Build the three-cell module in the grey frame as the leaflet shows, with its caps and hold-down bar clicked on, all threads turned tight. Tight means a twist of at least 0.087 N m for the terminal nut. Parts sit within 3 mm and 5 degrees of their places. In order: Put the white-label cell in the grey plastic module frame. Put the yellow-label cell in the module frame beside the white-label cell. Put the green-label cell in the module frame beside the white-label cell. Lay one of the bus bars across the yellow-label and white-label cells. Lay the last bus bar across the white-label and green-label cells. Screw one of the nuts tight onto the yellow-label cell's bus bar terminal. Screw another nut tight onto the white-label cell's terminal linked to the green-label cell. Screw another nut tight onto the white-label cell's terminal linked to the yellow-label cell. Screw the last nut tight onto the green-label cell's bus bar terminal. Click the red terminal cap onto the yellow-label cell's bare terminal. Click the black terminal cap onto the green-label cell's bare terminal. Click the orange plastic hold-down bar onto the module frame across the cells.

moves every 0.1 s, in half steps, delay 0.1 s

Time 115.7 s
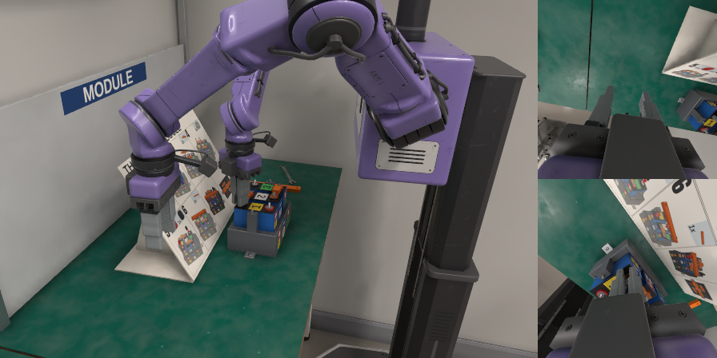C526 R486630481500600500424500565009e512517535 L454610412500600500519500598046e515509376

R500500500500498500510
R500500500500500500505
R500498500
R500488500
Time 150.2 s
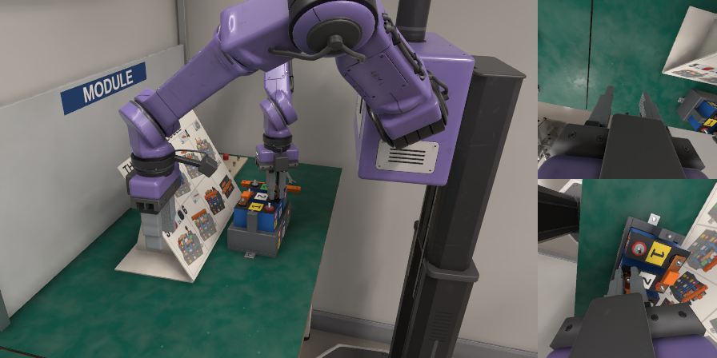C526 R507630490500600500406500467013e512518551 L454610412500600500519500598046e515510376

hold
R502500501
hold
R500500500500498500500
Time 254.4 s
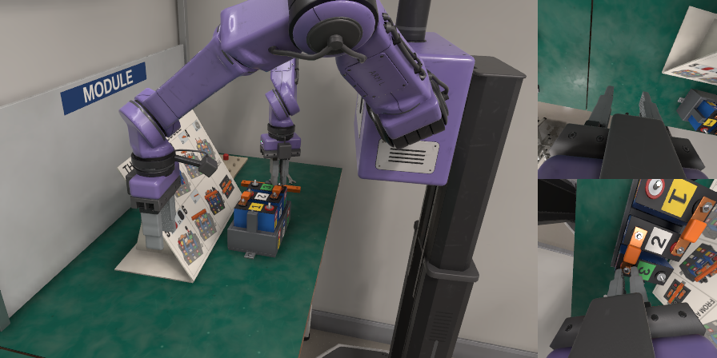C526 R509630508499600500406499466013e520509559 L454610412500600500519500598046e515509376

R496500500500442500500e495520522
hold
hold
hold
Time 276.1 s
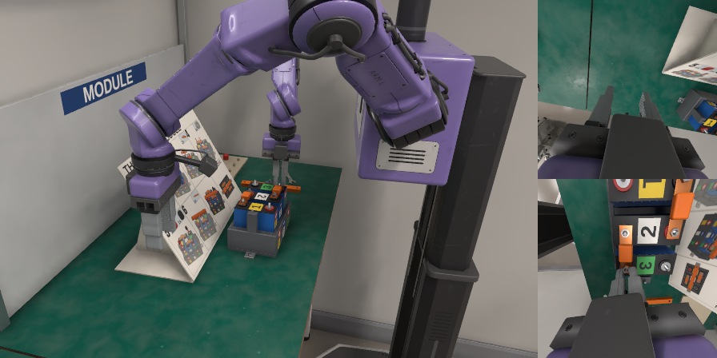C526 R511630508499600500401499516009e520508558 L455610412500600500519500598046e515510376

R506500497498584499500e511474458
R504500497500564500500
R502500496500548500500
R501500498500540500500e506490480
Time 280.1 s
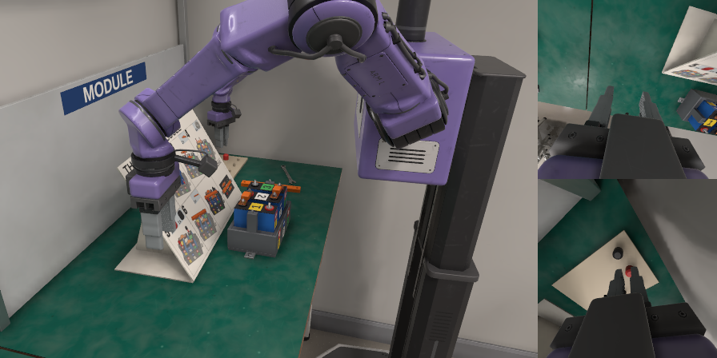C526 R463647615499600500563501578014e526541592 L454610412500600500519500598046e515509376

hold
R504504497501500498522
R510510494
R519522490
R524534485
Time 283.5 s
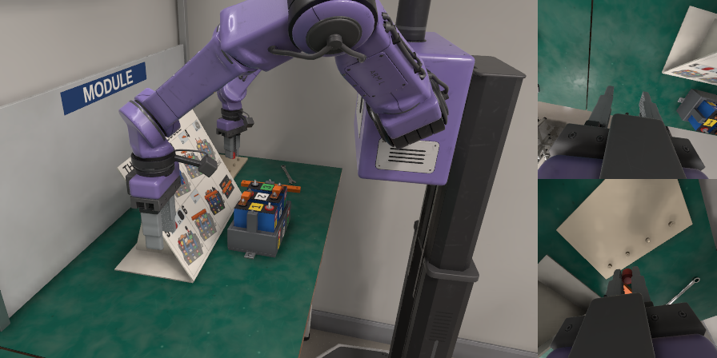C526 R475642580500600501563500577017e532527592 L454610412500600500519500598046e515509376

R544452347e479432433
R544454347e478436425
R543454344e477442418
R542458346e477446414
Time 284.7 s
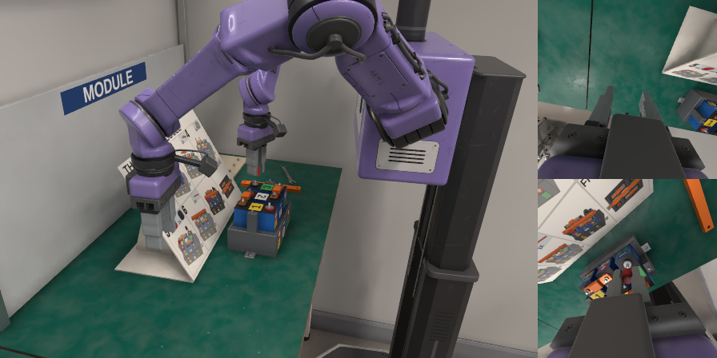C526 R495622506500600501563499577017e524502550 L454610412500600500519500598046e515509376

R535502367e485516411
R531516390e483524424
R521524425
R512526455
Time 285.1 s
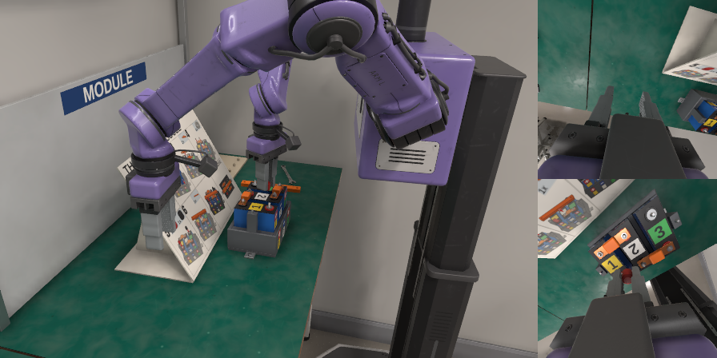C526 R502622484500600501564499577017e522503534 L455610412500600500519500598046e515509376

R504520479
hold
hold
hold
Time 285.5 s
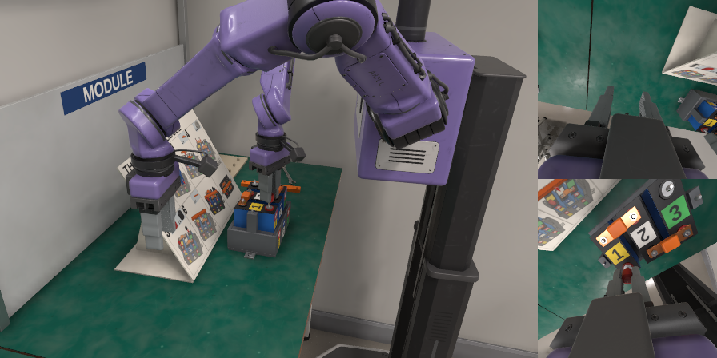C526 R503625478500600500563499577017e520506529 L454610412500600500519500598046e515509376

hold
R500500500500498500500
hold
R501504503
R501508503
R501512503
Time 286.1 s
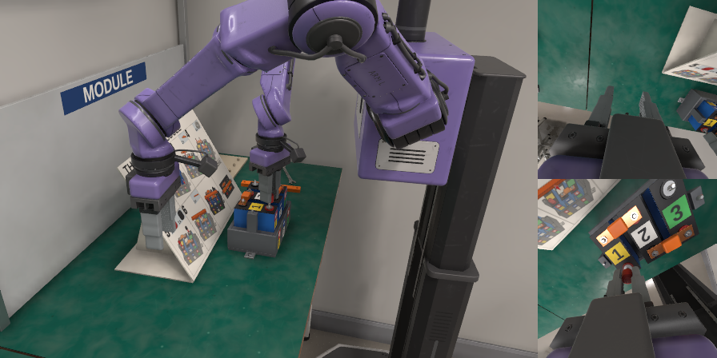C526 R503626478500600500563500578017e520506529 L454610412500600500519500598046e515509376

R500514500
R500514500
R500514500
R500514500
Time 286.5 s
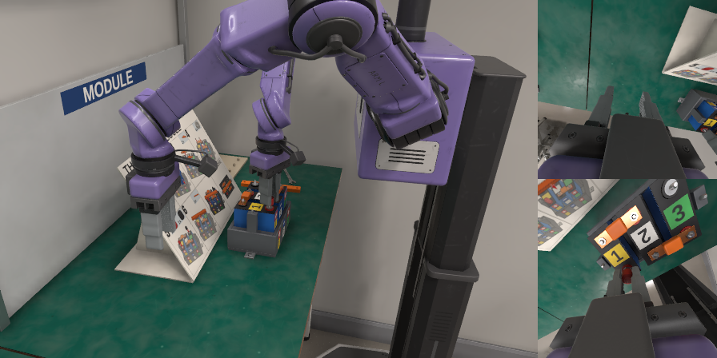C526 R503628479500600500563500578017e520507528 L454610412500600500519500598046e515509376

R500514500
R500512500
R500508500
R500500500
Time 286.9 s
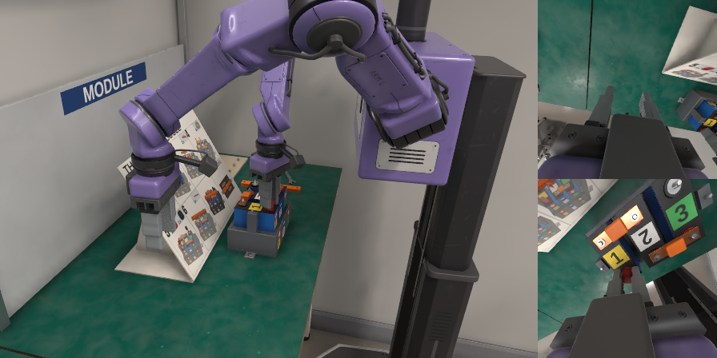C526 R503629479500600500563500578017e519508527 L455610412500600500519500598046e515509376

hold
hold
hold
hold
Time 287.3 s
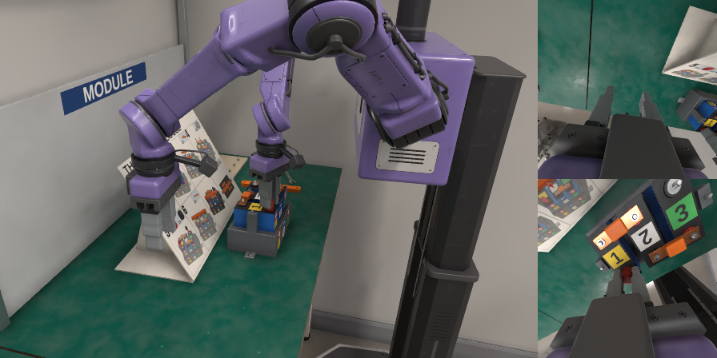C526 R503629479500600500563500578017e519508527 L455610412500600500519500598046e515509376

hold
R500502500499500502500
R500508500
R500512500
R500516500
R500522500
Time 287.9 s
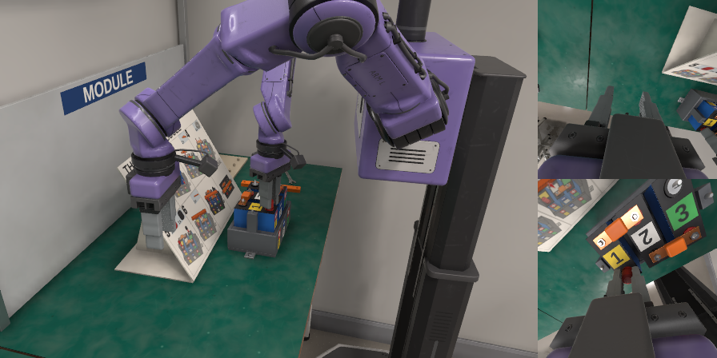C526 R503629479499600500563500578017e520507526 L455610412500600500519500598046e515509376

R500526500
R500530500
R500534500e487522491
R498502499e500500500
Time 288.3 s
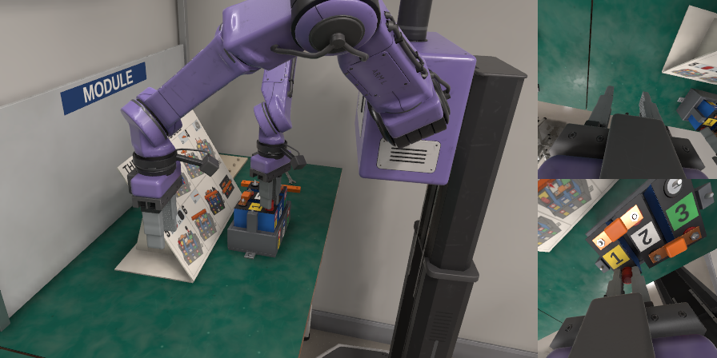C526 R503630479499600500563501578017e519508526 L455610412500600500519500598046e515509376

hold
hold
hold
hold
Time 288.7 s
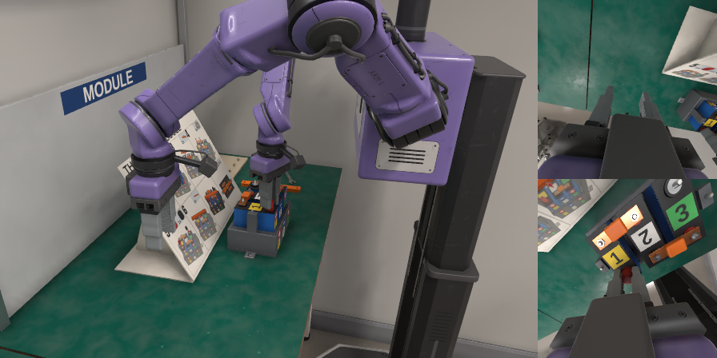C526 R503630479500600500563500578017e519507526 L454611412500600500519500598046e515509376

hold
R500498500
R500496500
R500494500
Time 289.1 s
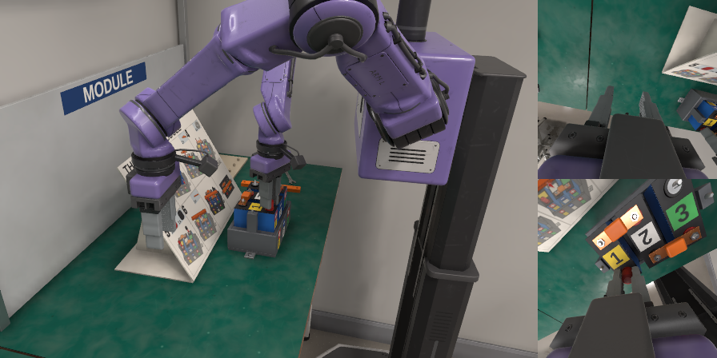C526 R503630479500600500563500578017e519507526 L455610412500600500519500598046e515509376

hold
hold
R502500501
hold
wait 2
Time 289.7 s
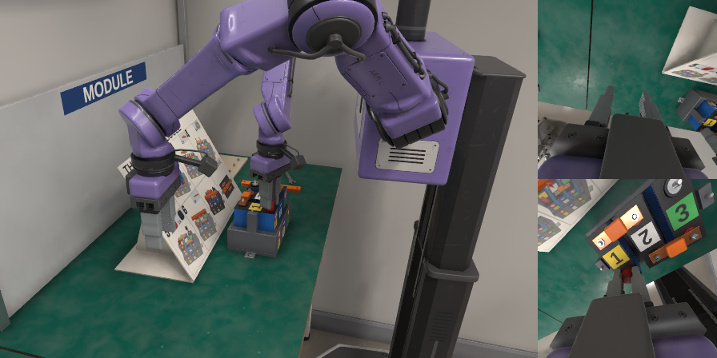C526 R503630479499600500563501578017e520507526 L454610412500600500519500598046e515509376

R500498500500500500510
R500494500500500500508
R500486500
R499476502
R496458512500502500500
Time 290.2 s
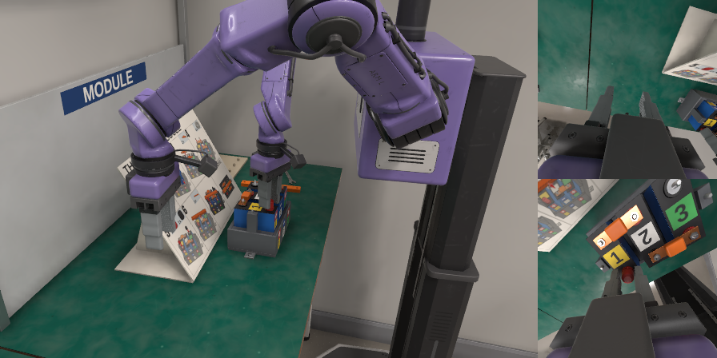C526 R503629479499600500563500578025e520507526 L454610412500600500519500598046e515509376

R491444527500504500500
R481446562498510499500e518470577
R469456599500514500500e517474597
R459474630501520498500
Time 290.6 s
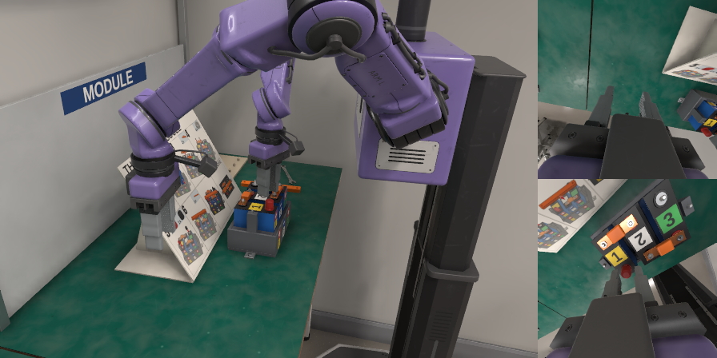C526 R502621482499600500564501577025e523502533 L454610412500600500519500598046e515509376

R453488647501522498500
R450500652501524498500e520500605
R450506652500524500500e521508603
R450512652500526500500e521514599
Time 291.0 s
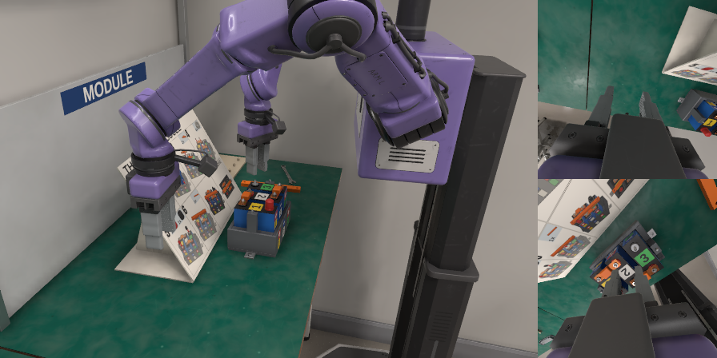C526 R494618504500600499573501569025e525500550 L454610412500600500519500598046e515509376

R451516655502526501500e520520592
R450520657502524501500
R450522657503524499500
R448524656503524499500e517536576
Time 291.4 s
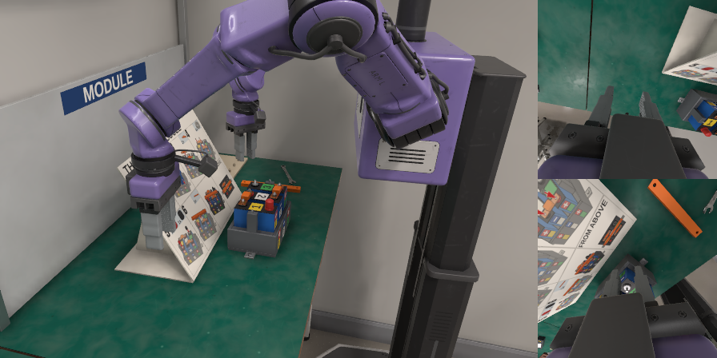C526 R486620528500600499582501558025e529503566 L455610412500600500519500598046e515509376

R449528654503524499500e514542573
R448530656502524501500e513548570
R450532657502524501500e510552564
R450532657502524501500e507554556
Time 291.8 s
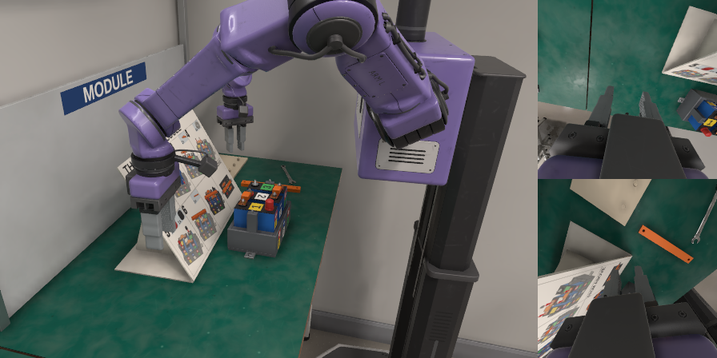C526 R478624553500600499589500546025e531510579 L454610412500600500519500598046e515509376

R451534655502524501500e502560548
R450536652502524501500e496566543
R450538652502524501500e490570536
R448542651502526501500e484580530
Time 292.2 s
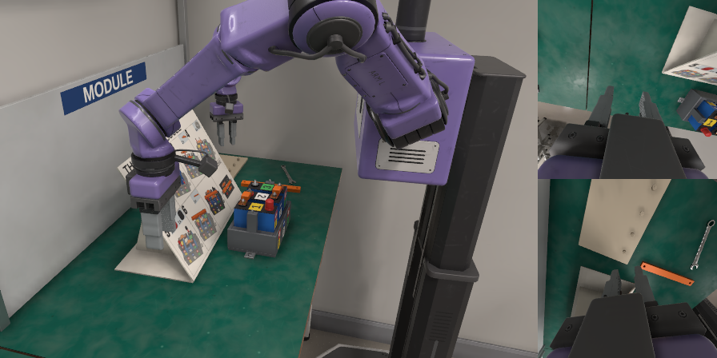C526 R469630577500600499594500534025e532519588 L454610412500600500519500598046e515509376

R448544651502524501500
R451548646502524501500
R456550637502522501500
R459550616502518501500
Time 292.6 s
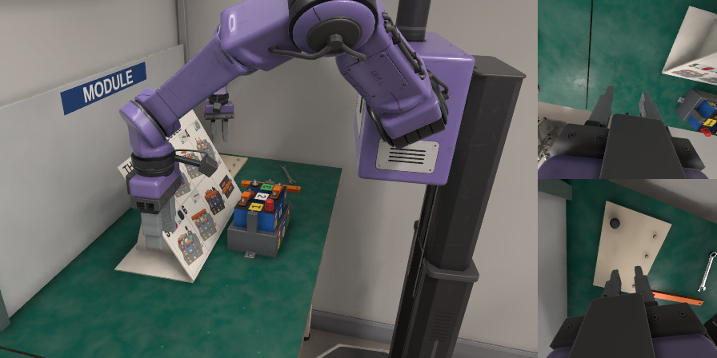C526 R461637601500600499598500521025e529533592 L454610412500600500519500598046e515509376

R465546592501514503500
R475540561501510503500
R486532536
R492520516
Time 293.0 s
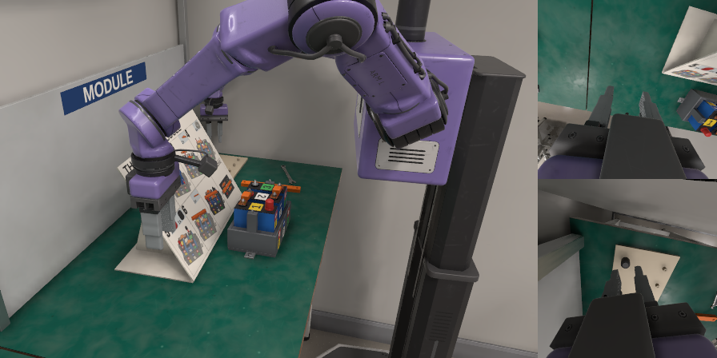C526 R456644618501600499599500512025e523548590 L454610412500600500519500598046e515509376

hold
hold
hold
hold
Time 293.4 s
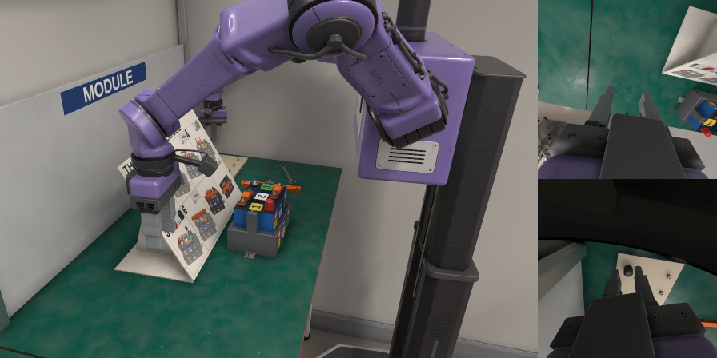C526 R455647620500600500599500511025e522552589 L454610412500600500519500598046e515509376

hold
R500504496500500500511
R501510489
R501522480
R501534476
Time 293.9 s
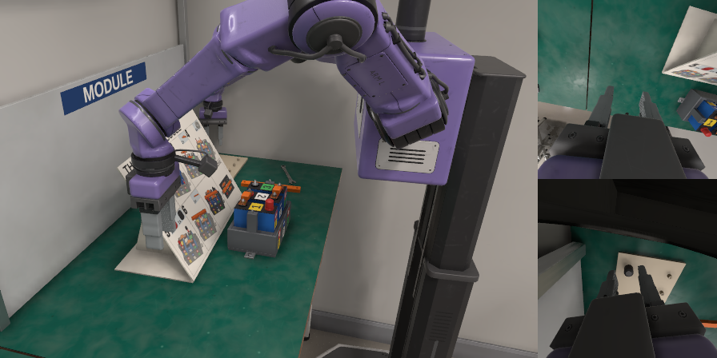C526 R455648620500600500599500511036e522552589 L454610412500600500519500598046e515509376

R500542478
R500544487
R500538496
R501528498
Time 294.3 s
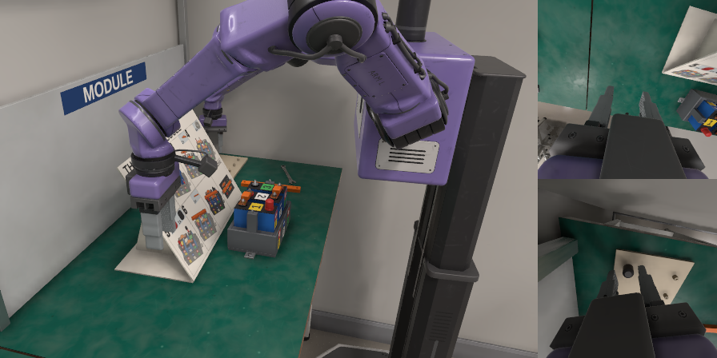C526 R455654616500600500599500511036e521555588 L454610412500600500519500598046e515509376

R500516500
R500508500
hold
hold
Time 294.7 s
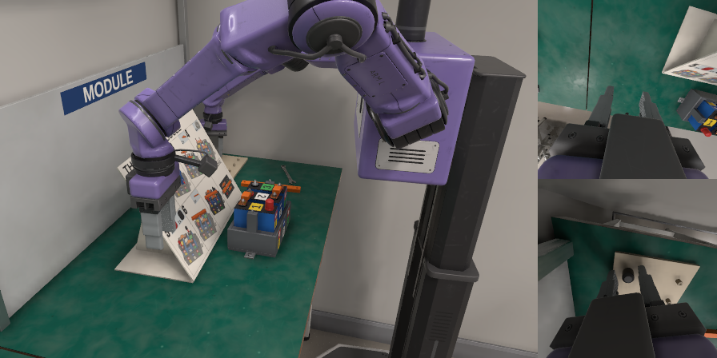C526 R455657616500600500599500511036e520558587 L454610412500600500519500598046e515509376

hold
R500500500501500498463
hold
hold
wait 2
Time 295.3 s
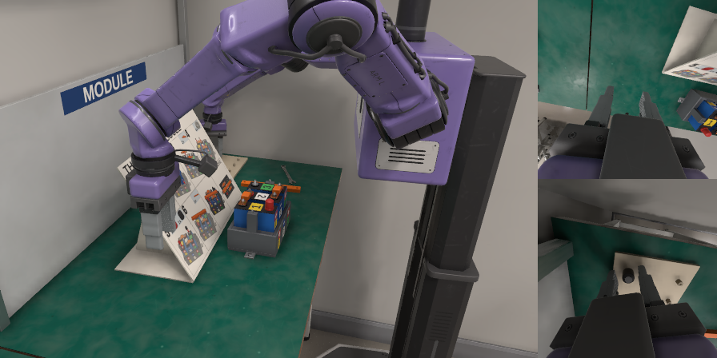C526 R455657616500600500599500511036e520559586 L454610412500600500519500598046e515509376

hold
R500498500
R501490498
R504482493
R508472477500496500500
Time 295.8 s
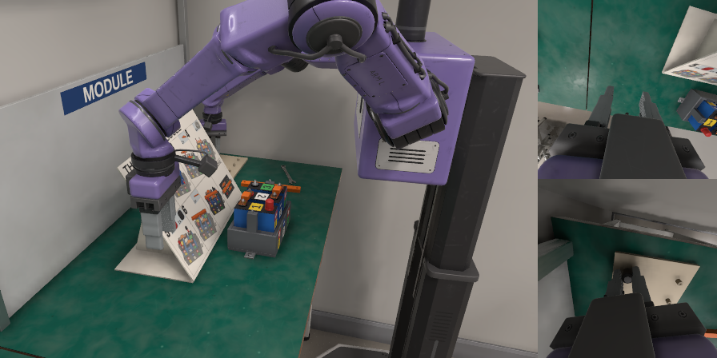C526 R455657616501600500599499511018e520559586 L454610412500600500519500598046e515509376

R516466456500492500500e518432521
R526458428500484500500
R536452401500478500500
R543446378500474500500
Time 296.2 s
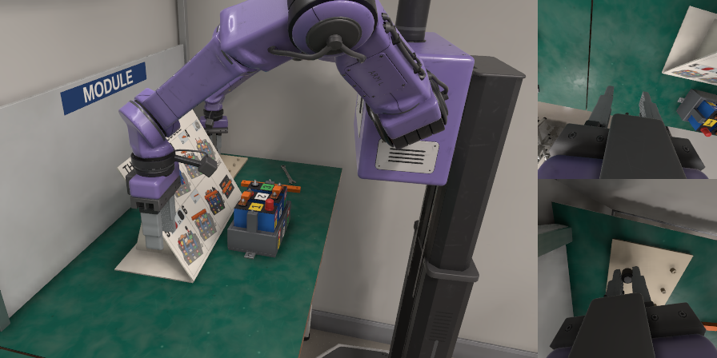C526 R457652611500600500599500515018e522549589 L454610412500600500519500598046e515510376

R551444364498472499500
R553442356498470499500e521400486
R555444352498468499500e517408477
R555446352498468499500e512416468
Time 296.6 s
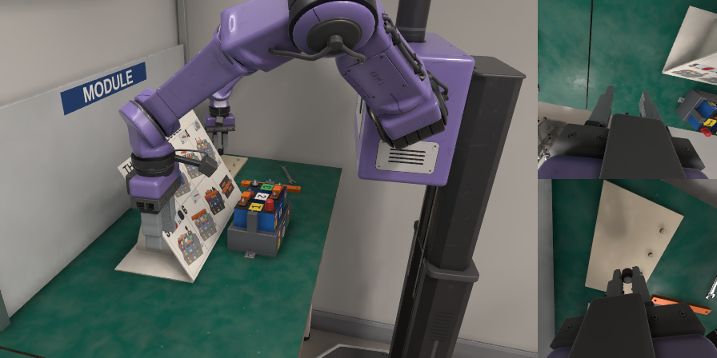C526 R464643590499600500596500530018e526531588 L454610412500600500519500598046e515510376

R555448352499468497500e506424458
R555450351499468497500e504428450
R554452350501468498500e500434444
R555454348500468500500
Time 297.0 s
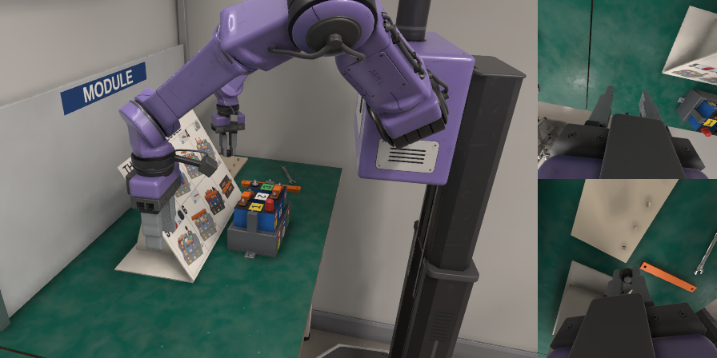C526 R473635567500600500589500546018e527518582 L454610412500600500519500598046e515509376

R555456348500468500500
R555458348498468499500
R556462349499468497500e492458428
R555468351499468497500e491468427
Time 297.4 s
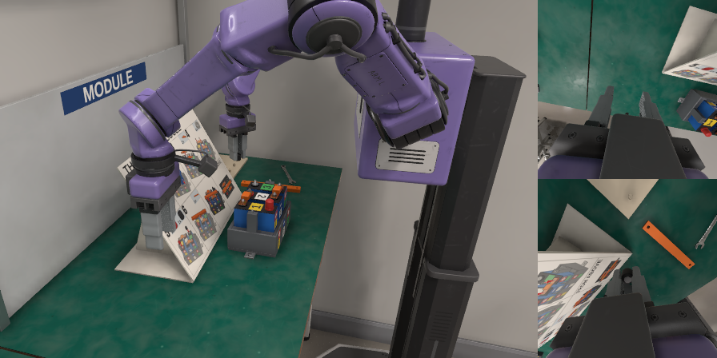C526 R482627542499600500579500561018e527508571 L454610412500600500519500598046e515509376

R553474356498468499500e488476428
R546486373498472499500e485484429
R538496393498478499500e483492437
R525508425498484499500
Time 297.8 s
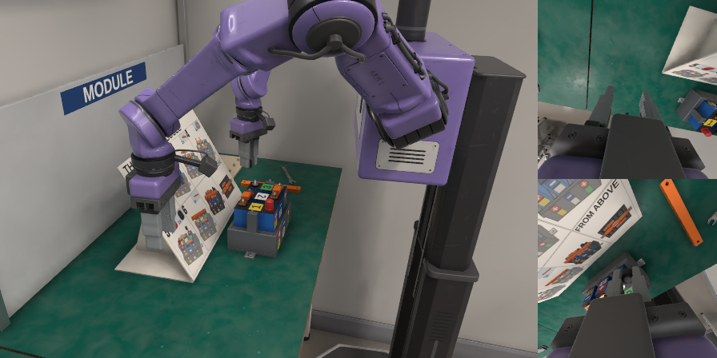C526 R490623520500600500567500574018e525503559 L454610412500600500519500598046e515509376

R517514455
R508514477
hold
hold
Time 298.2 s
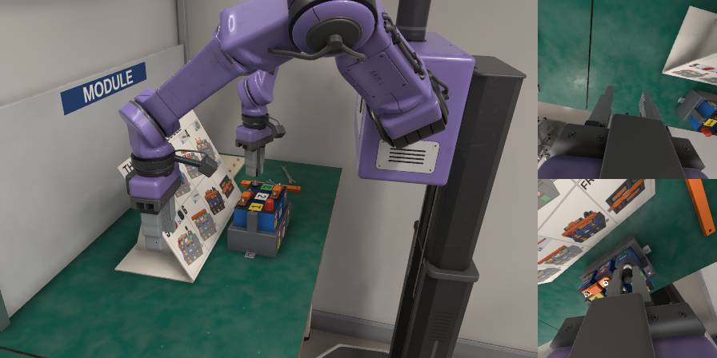C526 R494624510500600500562500578018e523503552 L454610412500600500519500598046e515509376

hold
hold
R502500501500498500500
R504502502
R504504502
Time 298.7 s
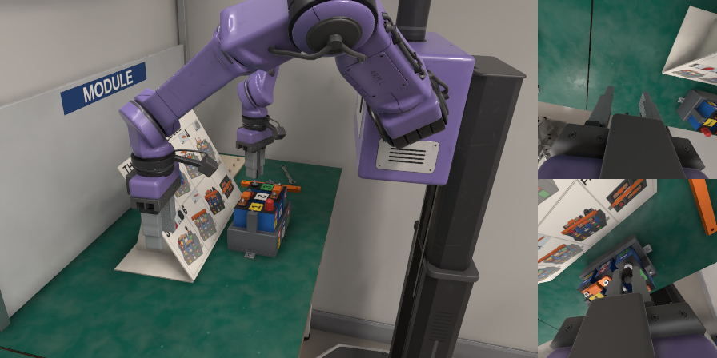C526 R494625509500600500562500579018e523503552 L454610412500600500519500598046e515509376

R504508502
R502510501
R502512501
R500512500502500501500
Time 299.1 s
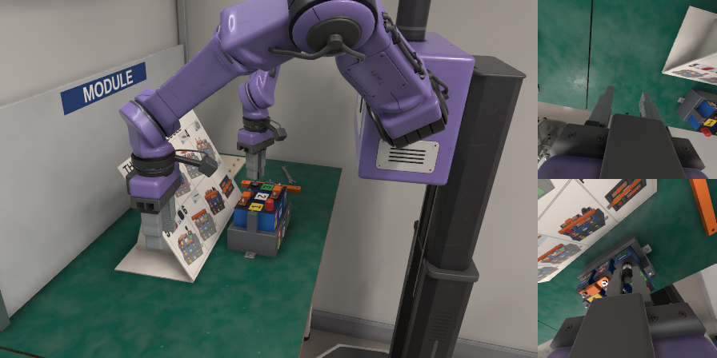C526 R494626509500600500561500579018e522503551 L454610412500600500519500598046e515509376

R500514500
R500514500
R500514500
R500512500
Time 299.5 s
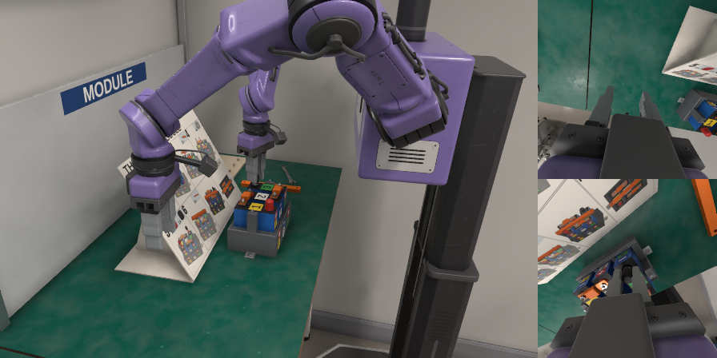C526 R494628509500600500561500579018e521504549 L454610412500600500519500598046e515509376

R500512500
R500510500
R500500500
hold
